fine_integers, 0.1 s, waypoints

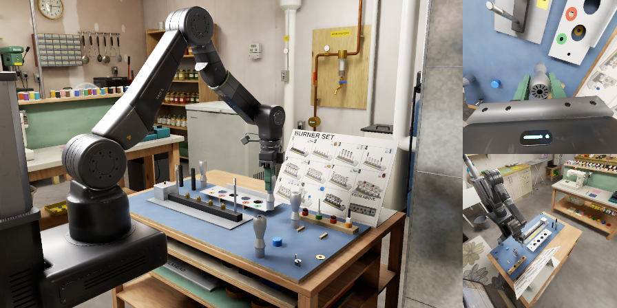R 603 -109 139, 0 0 -100, 92 39 0, 35. Base. Camera -365 -853 524, 71 67 -22, 68 -73 -2
60284,-10886,13905,-17368,-26136,-32,3486,0,0,0

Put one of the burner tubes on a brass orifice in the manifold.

58224,-7384,22408,-17372,-26133,-30,3044,-2,-16,0
